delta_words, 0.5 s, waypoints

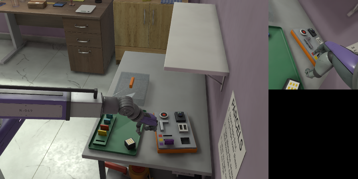R 64 913 909, 0 100 0, 92 0 39, 35, tips 15 10 122, 16 85 122, 6 36 86, -9 32 78, -19 32 70. Base. Camera 997, 0 59 80, 100 0 0

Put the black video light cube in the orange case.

R left 79 down 16 near 25 ccw 7 tipleft 1 open 1t500500500m500500500r500500500l500500500 B500500500
